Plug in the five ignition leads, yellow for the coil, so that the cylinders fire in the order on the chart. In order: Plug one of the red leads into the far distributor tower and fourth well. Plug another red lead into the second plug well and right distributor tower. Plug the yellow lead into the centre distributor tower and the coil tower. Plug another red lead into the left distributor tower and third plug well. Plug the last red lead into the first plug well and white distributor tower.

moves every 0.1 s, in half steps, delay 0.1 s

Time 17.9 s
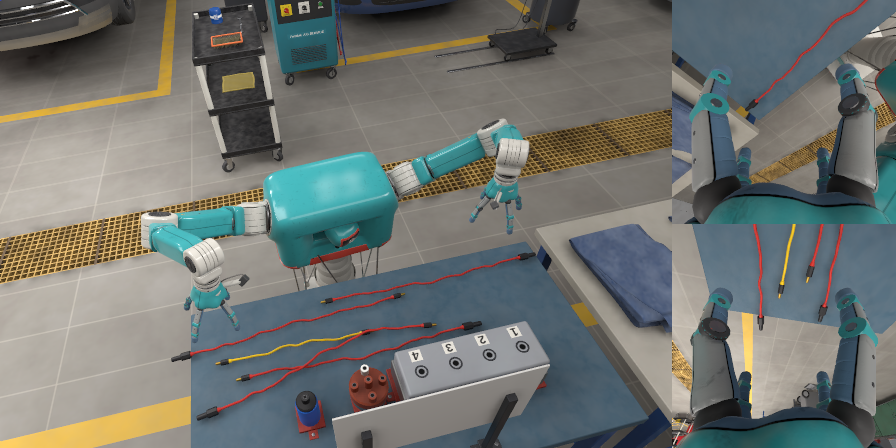C546 R407744407483598492466486407126t500427623i572500623m500572623r428500623e368717460 L601736480500600501404500471126t500573623i573500623m500427623r427500623e612716542

R500498502
hold
hold
R500502496t500507500i493500500m500493500r507500500 L494502497500502500500t500492500i492500500m500508500r508500500
R499508490t500512500i488500500m500488500r512500500 L487508489500506500500t500488500i488500500m500512500r512500500
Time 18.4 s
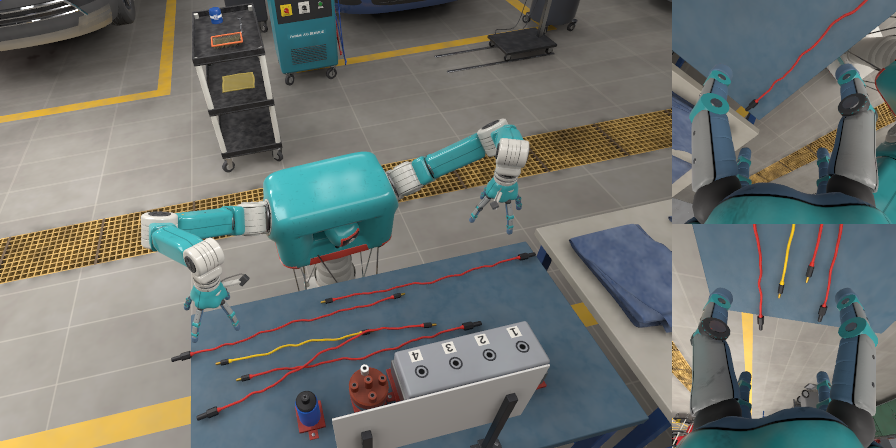C546 R407744407483598492466486407126t500427623i572500623m500572623r428500623e368717460 L601736480500600501404500471126t500573623i573500623m500427623r427500623e612715542

R496514482t500511500i489500500m500489500r511500500 L477514478502512498500t500489500i489500500m500511500r511500500
R495518476t500509499i490500499m500490499r510500499 L468520469502514498500t500491499i489500499m500511499r511500499
R497520470t500506500i490500500m500490500r510500500 L462524466502516498500t500494500i489500500m500511500r511500500
R497522470t500505500i489500500m500489500r511500500 L462526464502518498500t500495500i489500500m500511500r511500500
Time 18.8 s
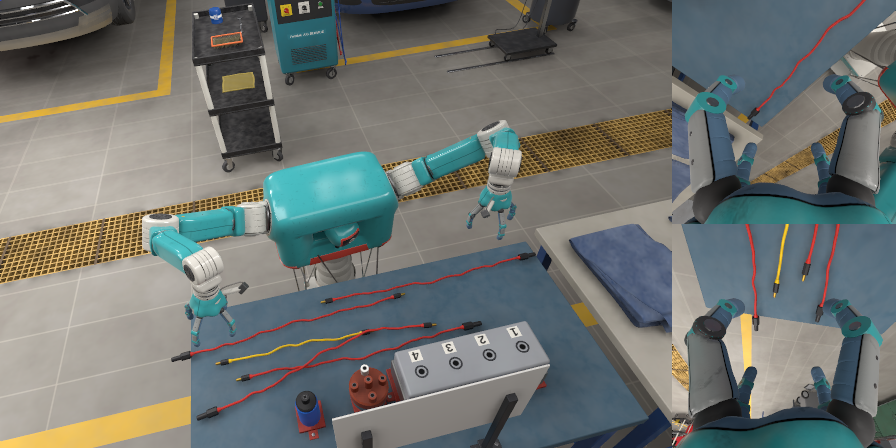C546 R406748403483598492466487407104t500441623i558500623m500558623r442500623e369718458 L596740474501600502402502480103t500559623i558500623m500442623r442500623e611714539

R495524470t500505500i488500500m500488500r512500500 L462526464500518498500t500495500i488500500m500512500r512500500
R495524470t500506500i489500500m500489500r511500500 L462524464500518498500t500494500i488500500m500512500r512500500
R497522470t500508500i489500500m500489500r511500500 L462526464502518498500t500492500i488500500m500512500r512500500
R497522470t500508500i488500500m500488500r512500500 L462526464502518498500t500491500i488500500m500512500r512500500e480488464
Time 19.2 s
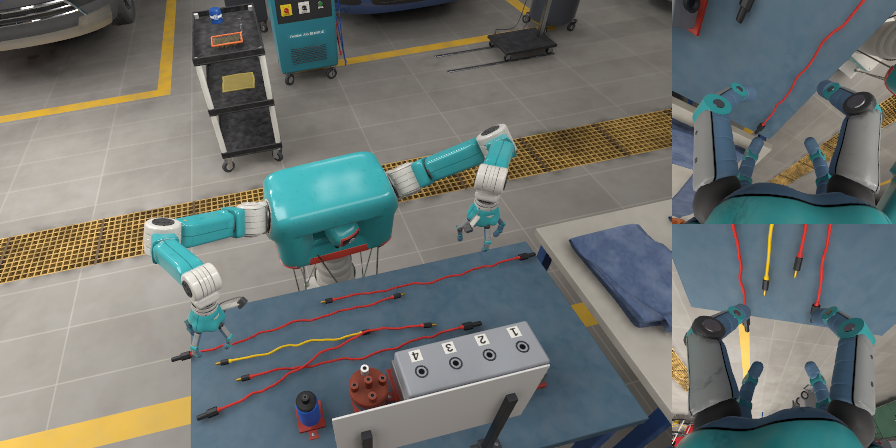C546 R405754396483598492466487407084t500448623i545500623m500545623r455500623e371720455 L587746466504600503400504493083t500552623i544500623m500456623r456500623e609713531

R495522470t500509500i490500500m500490500r510500500 L462526464502518498500t500491500i488500500m500512500r512500500
R495522470t500508500i495500500m500495500r505500500 L460524464500518496500t500492500i493500500m500507500r507500500
R497522470t500511500i496500500m500496500r504500500 L462526464500518498500t500488500i495500500m500505500r505500500
R496524468t500505499i491500498m500491498r509500498 L462526464502518498500t500488500i496500500m500504500r504500500
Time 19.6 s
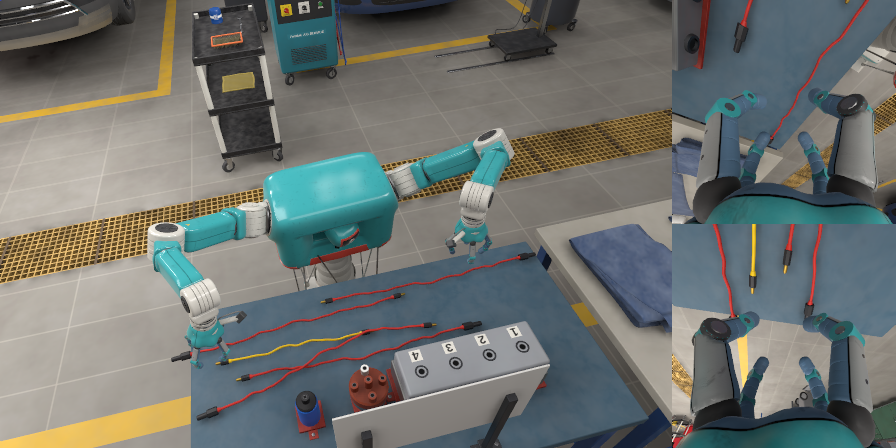C546 R405758390483598492466487407065t500457623i536500623m500536623r464500623e373722452 L580751459506600503400506505063t500543623i533500623m500467623r467500623e605711523

R495524470t500520494i470500488m500470488r530500488 L462526464502518498500t500496499i493500498m500507498r507500498
R495522470t500503499i498500499m500498499r502500499 L462524464502518498500t500482494i471500488m500529488r529500488
R495524472t500500501i508500502m500508502r492500502 L462526464502518498500t500496499i495500499m500505499r505500499
R497526474t500494503e513506488 L462528466502518498500t500483494i481500491m500519491r519500491
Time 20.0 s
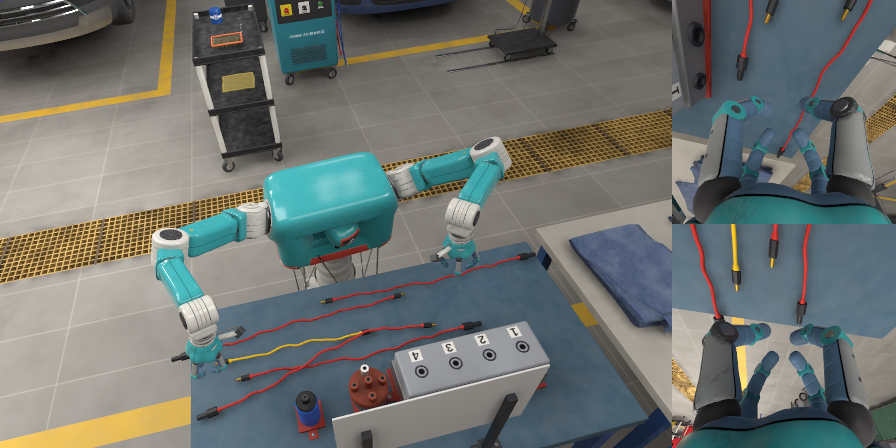C546 R404765382483598492466487407037t500471621i521500619m500521619r479500619e376724448 L571758450508600504402507521031t500526621i517500619m500483619r483500619e600711513

R495530478 L464532468500518498500t500505503i514500505m500486505r486500505
R498530484 L469534471500518498500
R498532486 L473540475502518498500e480508468
R498534486 L475546477502518498500
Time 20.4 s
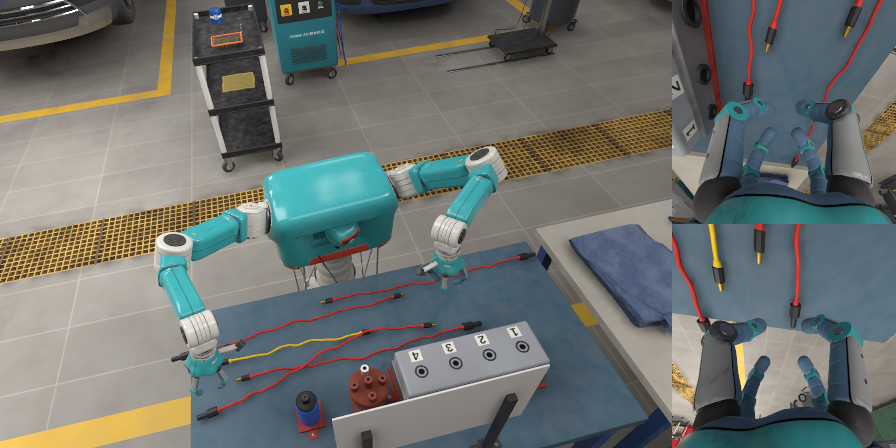C546 R403771378483598492466487407054t500466623i533500623m500533623r467500623e378726446 L564765444510599504406508532034t500526622i521500621m500479621r479500621e595713504

R498534486 L475548479500518498500
R498534486 L478548480500518498500
R498534486 L478548480502518496500
R496534486 L476548481502516496500
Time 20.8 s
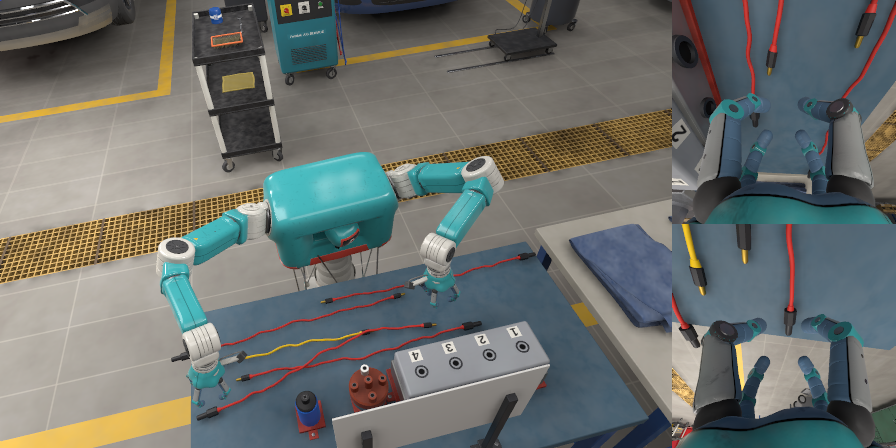C546 R403780374483598492466487407054t500466623i534500623m500534623r466500623e379729444 L559777438513599503412510546044t500529623i528500623m500472623r472500623e592716497

R496532486 L478546480502516498500
R497530488 L480542482502516500500
R499522492 L484532486500512500500
R499514494 L489518491500508498500
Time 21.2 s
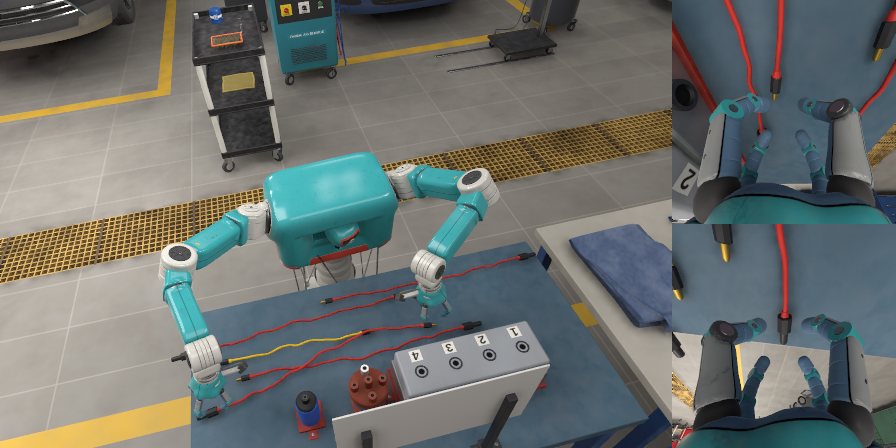C546 R402787371483598492466487407054t500466623i534500623m500534623r466500623e380733441 L555786434515599503418510556045t500529623i529500623m500472623r472500623e588721490

L494506497
L498500500
L500498502
hold
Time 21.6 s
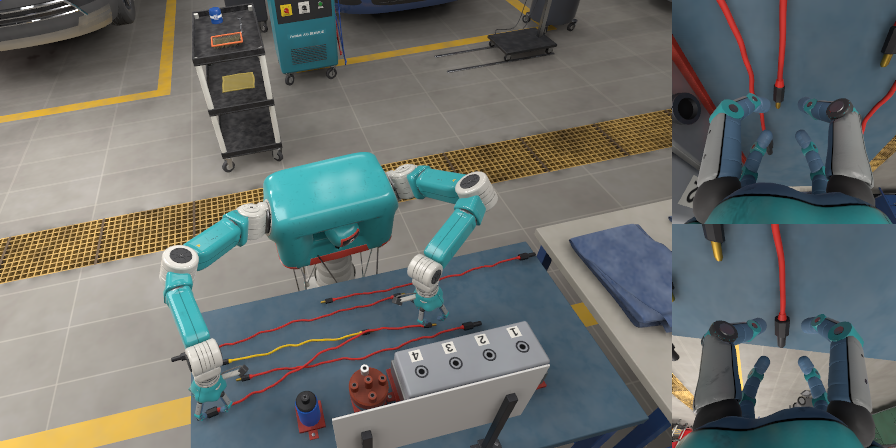C546 R402789370483598492466487407054t500466623i534500623m500534623r466500623e381734441 L553789432516599503420511559045t500529623i529500623m500472623r472500623e587722488

hold
hold
L498496504
L498494504
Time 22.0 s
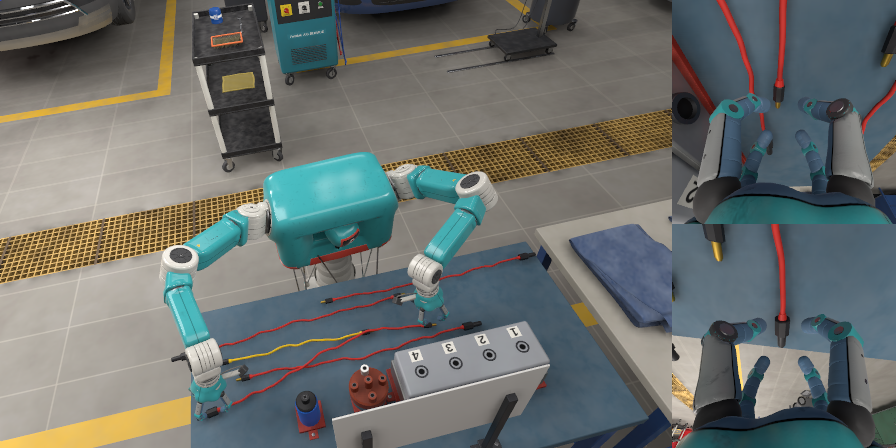C546 R402789371483598492466487407054t500466623i534500623m500534623r466500623e381734441 L553789433516599503420511559045t500529623i529500623m500472623r472500623e587722489

hold
hold
hold
R502510504 L494508499500504500500e493500495
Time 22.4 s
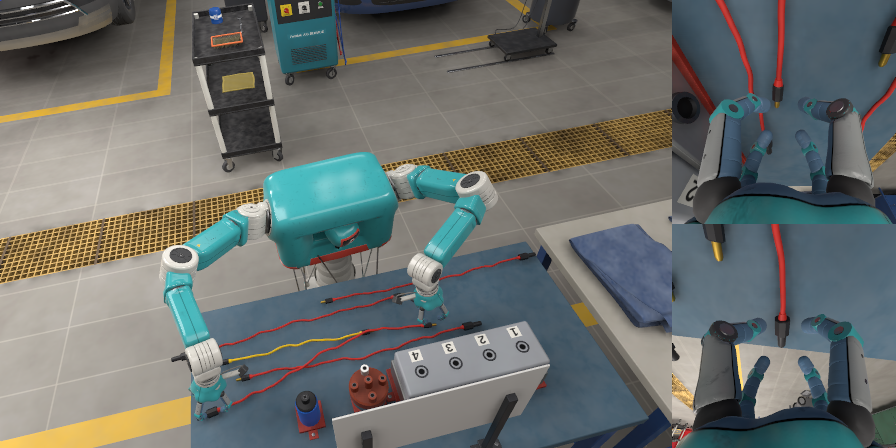C546 R402789371483598492466487407054t500466623i534500623m500534623r466500623e381734441 L553789433516599503420511559045t500529623i529500623m500472623r472500623e587722489

R505524506500502500500 L485520494500508500500e489504489
R507536505500506500500 L477532491500512500500
R509542505500506500500 L475540491500514500500
R509536507 L479536494498510500500
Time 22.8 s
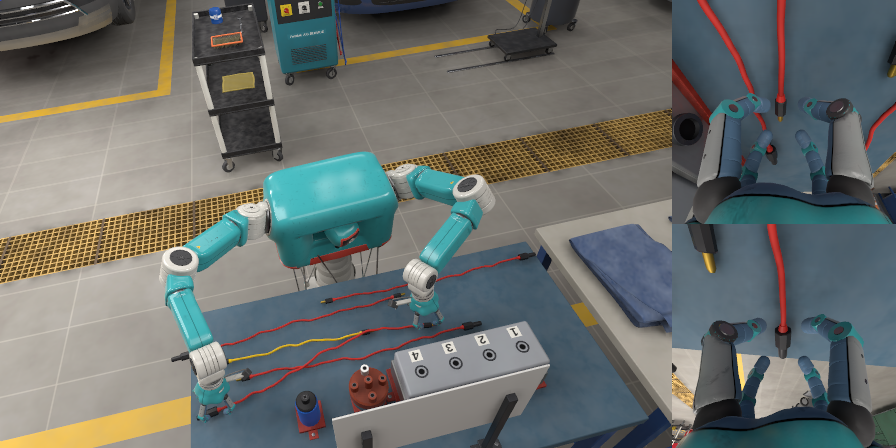C546 R403794371483598492464486408054t500466623i534500623m500534623r466500623e380735440 L550793431516599502423511563045t500529623i529500623m500472623r472500623e585723486

R505526506 L488528497498504500500
R502516504 L494518501
R502510502 L496512500
hold
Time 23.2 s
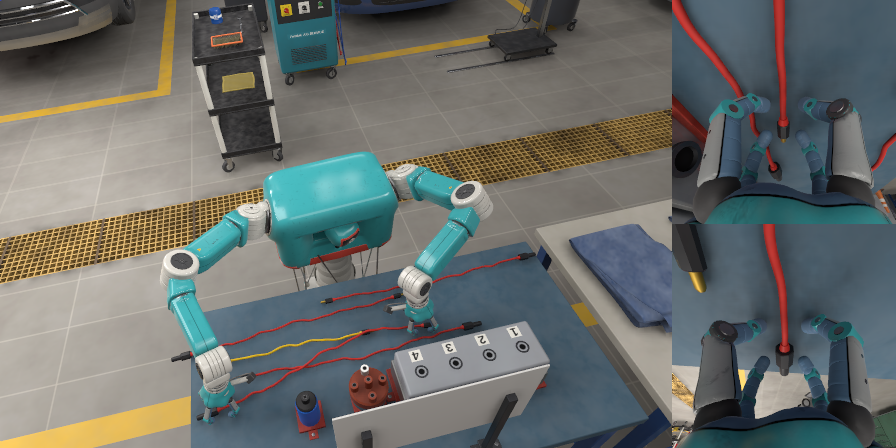C546 R404800372482598493463487408054t500467623i534500623m500534623r466500623e380738440 L547800430516599501426511566045t500529623i529500623m500472623r472500623e583727484

L500502500
hold
Rt500498501 Li501500500
Rt500503501i496500500m500496500r504500500 Lt500497500i497500500m500504500r504500500
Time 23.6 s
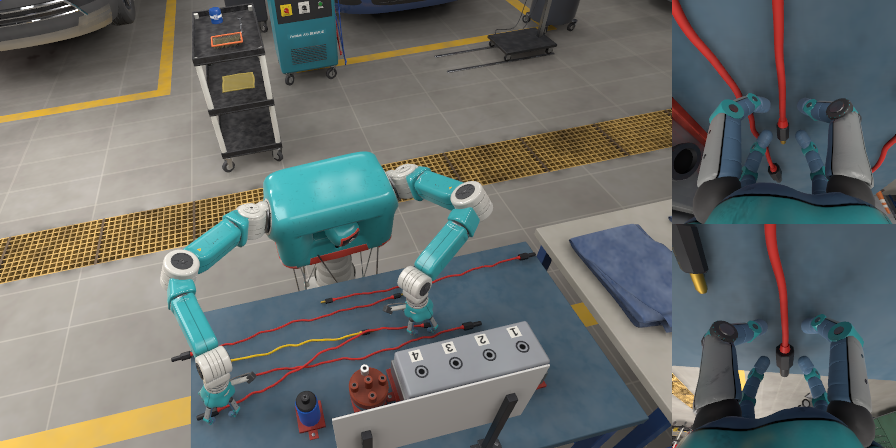C546 R404801372483598493463487408053t500468623i534500623m500534623r466500623e380738439 L547800430515599501426511566043t500528623i528500623m500472623r472500623e583727483

Rt500511501i488500500m500488500r512500500 Lt500489500i489500500m500511500r511500500
Lm500511500r511500500
Rt500512500i488500500m500488500r512500500 Lt500489500i489500500m500512500r512500500
R498504500t500512500i487500500m500487500r513500500 Lt500490500i489500500m500511500r511500500
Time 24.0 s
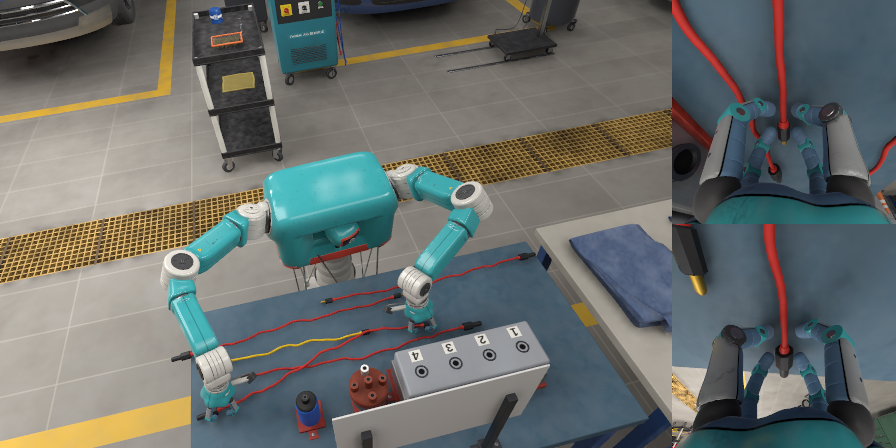C546 R405801372483598493463487408034t500477623i524500623m500524623r476500623e380738439 L547801430515599501426511566025t500519623i520500623m500480623r480500623e583727483

Rt500511500i488500500m500495500r505500500 Lt500486492i478500488m500522487r522500487
Rt500506496i489500494m500486493r513500493 Lt500471478i460500464m500542462r542500462
Rt500519485i471500476m500465474r535500474 Lt500468471i458500453m500546449r546500449
Rt500533468i457500450m500449447r551500447 Lt500468470i459500451m500546446r546500446
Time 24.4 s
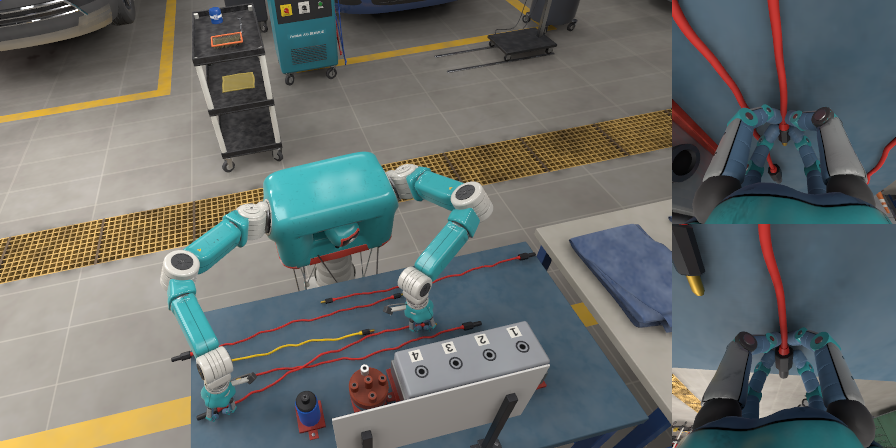C546 R405801372482598493463487408019t500488622i512500622m500521624r479500623e380738439 L547801430516599501426511566011t500509620i511500621m500485622r485500622e583727483

Rt500533469i458500449m500449443r551500443 Lt500469471i459500453m500545448r546500448
R500496500m500450442r550500442 Lt500473478i463500463m500542459r543500459
R502486502m500450443r550500443 L496486500t500477483i467500472m500538468r538500468
R504472504 L494472501t500482488i473500480m500532477r533500477
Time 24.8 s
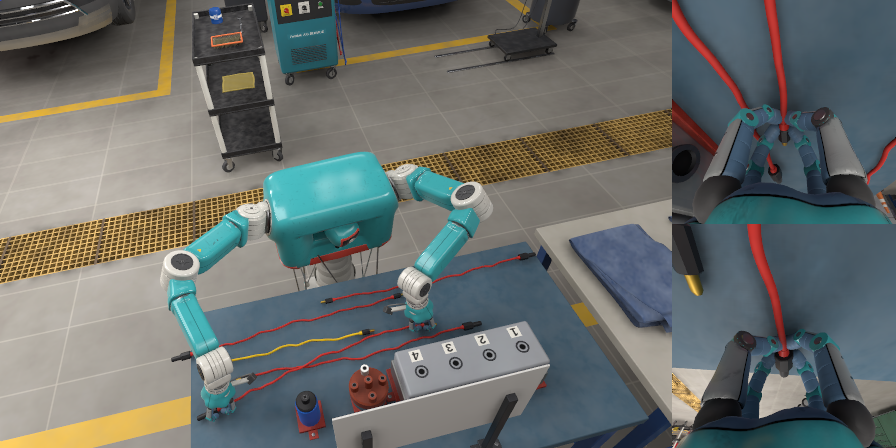C546 R405801372482598493463487408014t500492618i509500620m500519622r481500622e380738439 L547801430516599501426511566011t500509620i510500621m500486622r485500622e583727483

R507454505 L492454501t500484490i475500483m500530480r531500480
R509446507 L490446503i475500482r531500479
R509452505 L490450501m500531479
R504464504e508482503 L492464501
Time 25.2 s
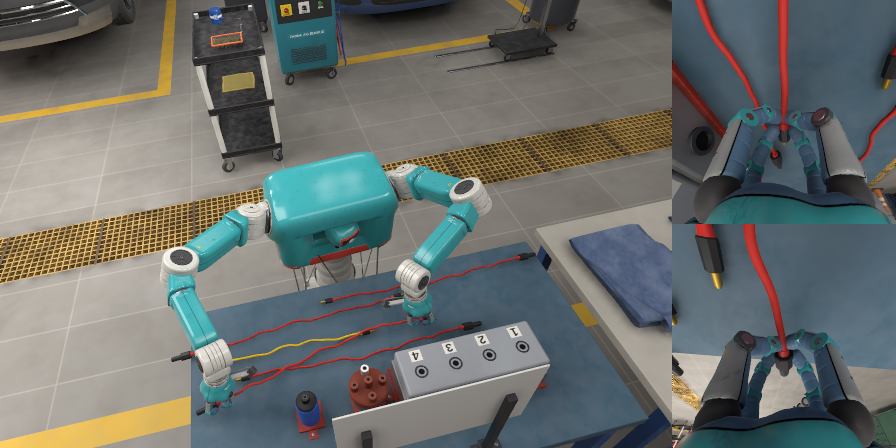C546 R406792373482598493463486408014t500492618i509500620m500519622r481500622e381735440 L545792430516599501426511566011t500510621i511500621m500485623r485500623e582724484

R502480504 L496480502t500483489
R502490502500502500500 L498492502
R500496502
hold
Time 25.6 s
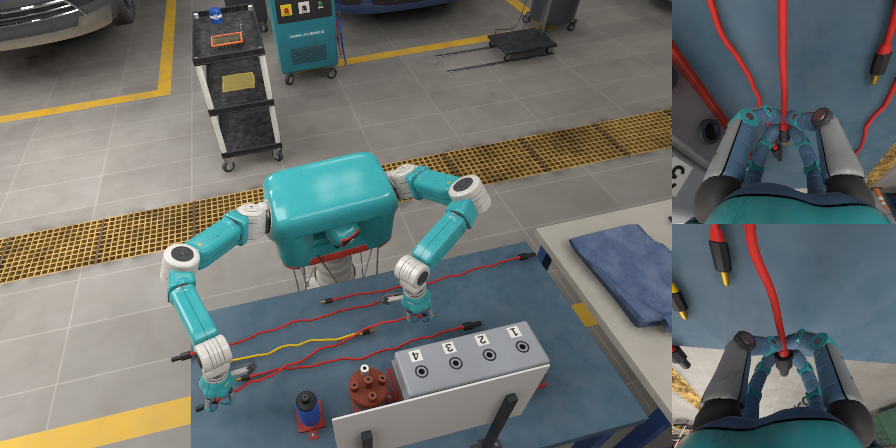C546 R407789373482598493462487408014t500492618i509500620m500519622r481500622e382733441 L545788430516599501426511566011t500510621i511500621m500485623r485500623e581722485

hold
hold
R498486502500502496500 L500486500498498502500
R496472504497506492500 L498472498494496505500e501484510
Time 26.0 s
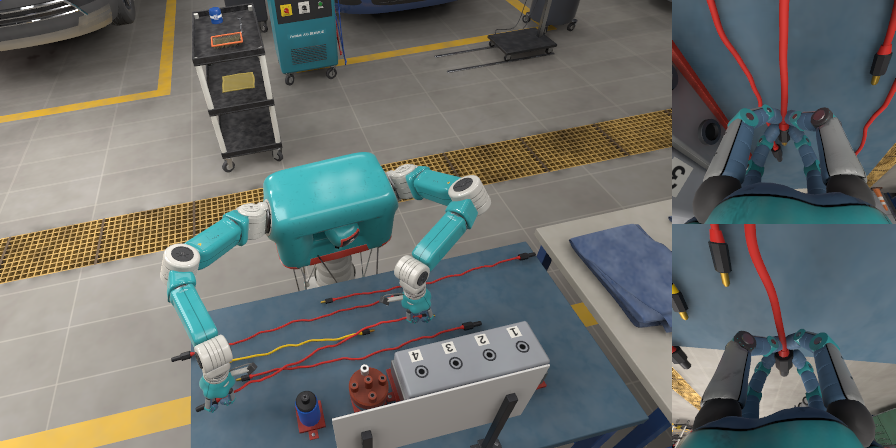C546 R407789373482598493462487408014t500492618i509500620m500519622r481500622e382733441 L544788430516599501426511566011t500510621i511500621m500485623r485500623e581722485

R497452506494510487500 L497452494489490509500
R497436508492514483500 L495436491485484514500
R495418509492518479500 L496420486482480516500
R495408511491520475500 L496408484480480516500
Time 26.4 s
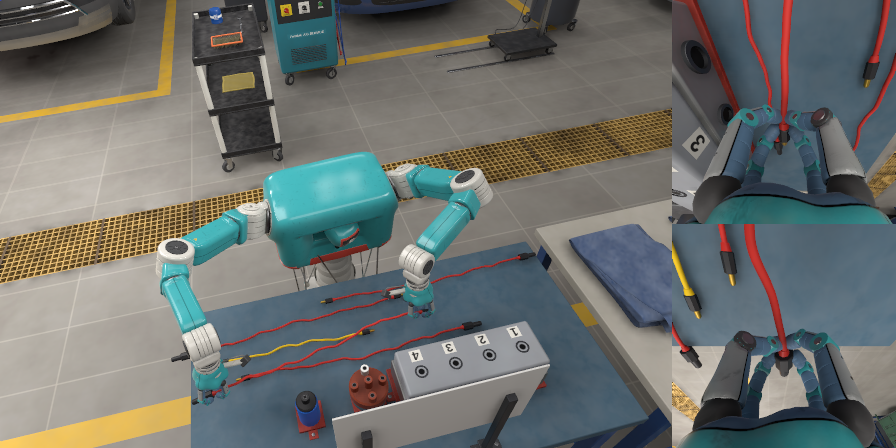C546 R407778374492599490453487413014t500492618i509500620m500519622r481500622e379730443 L544778428508599493419510558011t500510621i511500621m500485623r485500623e583719488

R493402511489522473500 L492404485478478519500
R495404511489522473500 L492404485478478519500e505472528
R495408511489522473500i459500449 L494408483478478519500e501470528
R495412511489522473500 L492412483478478521500
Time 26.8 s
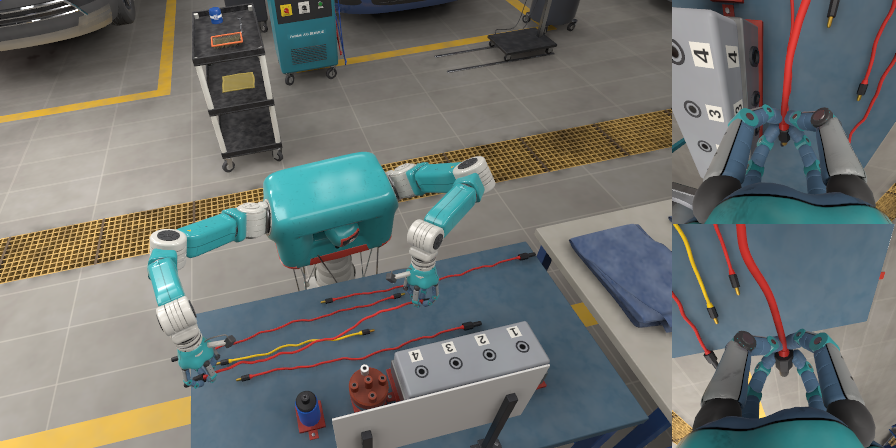C546 R406758375509598481437491423014t500492618i509500620m500519622r481500622e374725449 L542758423497597478410507543011t500509621i511500621m500485623r485500623e585713494

R497424512489522473500 L490424481478478519500
R500438514489522473500 L487438477478478519500
R502456514489522471500 L485456476478478519500
R504468516489522471500 L483468474478476519500
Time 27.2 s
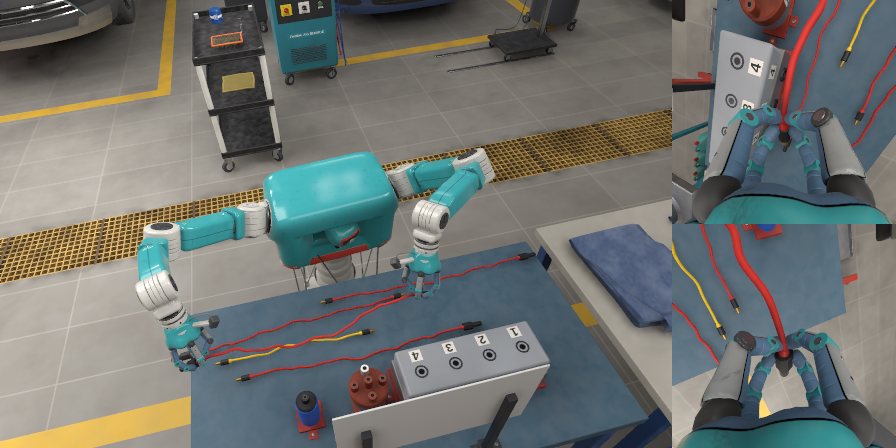C546 R406745377523593472425498433013t500492618i510500620m500519622r481500622e369723454 L540744419489592463404500528011t500509621i511500621m500485623r485500623e585708498

R506476515489522473500 L481476472476478521500
R506478515491520473500 L479480472476478521500
R506480517491520473500 L479482472478478519500
R504480518489522473500 L479480472478478519500
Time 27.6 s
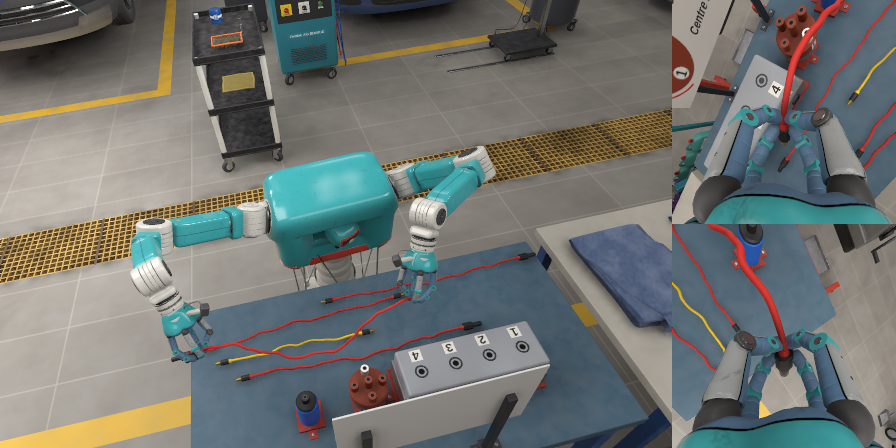C546 R408739380537583458415511448013t500492618i510500620m500519622r481500622e362725461 L536738411484581444401488510011t500509621i511500621m500485623r485500623e585708499

R504480518489522473500 L479480472478478519500
R506480517489522473500 L481480472478476519500
R510482515489522473500 L476486470478476519500e478484501
R512484515489522473500 L470492469478478519500
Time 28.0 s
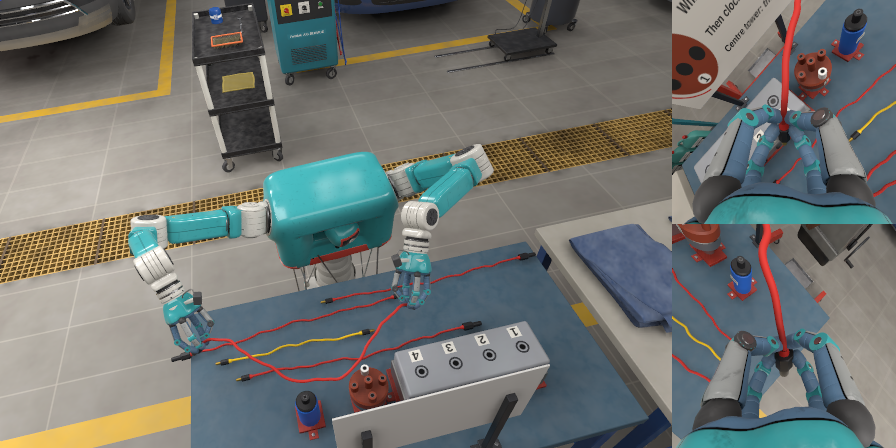C546 R410735383543571445411524461013t500492618i510500620m500519622r481500622e355728468 L531734404485569429403475496011t500509621i511500621m500485623r485500623e583706500

R520490516489522473500 L464500468478478519500
R528496517489522473500 L460512464478478521500
R534502516489520473500 L453522459478476521500
R538504518489520473500 L449528458476476519500
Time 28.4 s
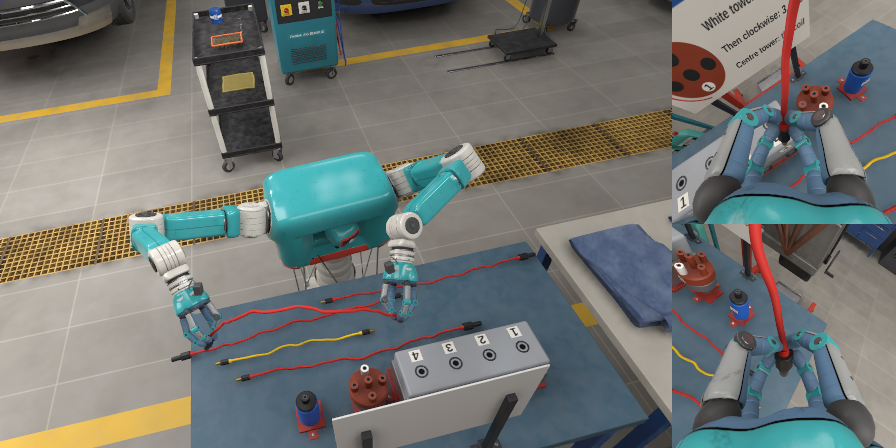C546 R415734385546557432412539474013t500492618i510500620m500519622r481500622e350731474 L523736396489554417409460486011t500509621i511500621m500485623r485500623e576704497

R542506517489522471500 L445530458476478519500
R542508517491520473500 L449532458478478521500
R538514518491518475500 L456532453480478518500
R532516516491518477500 L464530450482480516500
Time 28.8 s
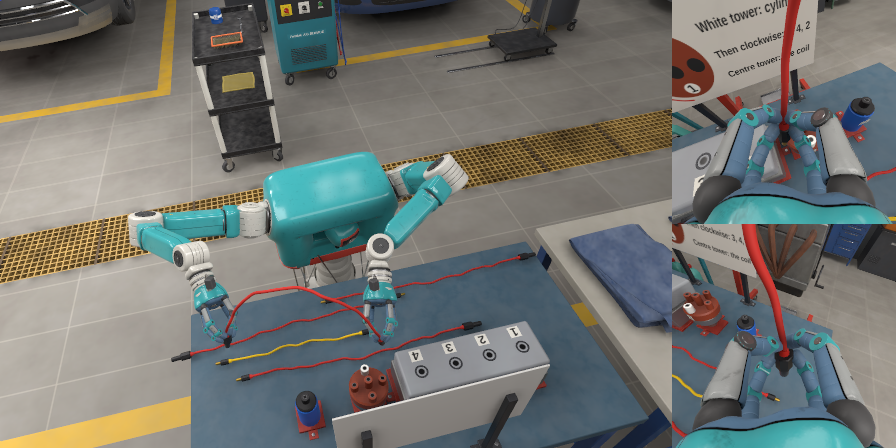C546 R423735388544544422417552482013t500492618i510500620m500519622r481500622e348733477 L513742387496541409418447480011t500509621i511500621m500485623r485500623e563706489

R526520515494516479500i459500448 L476528448483484514500
R522524514494514483500 L486528445485486514500
R515526510494512487500 L494526448487488512500
R509522509497508488500 L497522456491490507500e465540476
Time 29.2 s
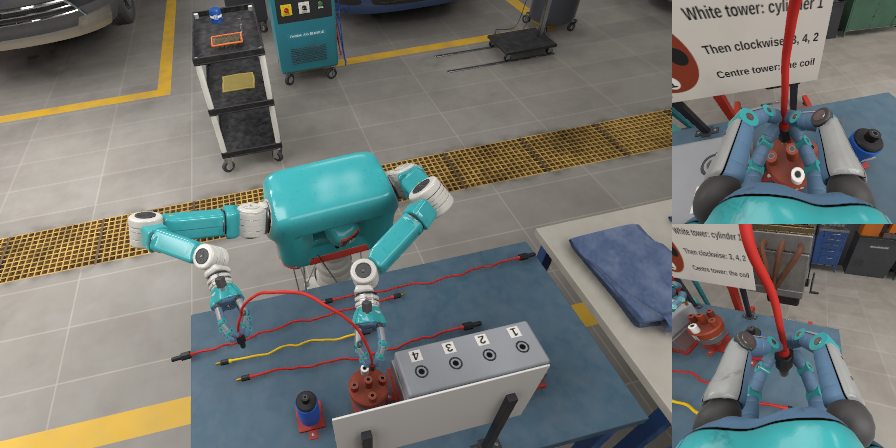C546 R429741391539532414424564489013t500492618i510500620m500519622r481500622e348733476 L508750374505528404428435477011t500509621i511500621m500485623r485500623e553717479

R507514507497506492500 L499514470493494505500
R503506508497504494500 L498508482
R502500504 L501502492498498502500
R500498502
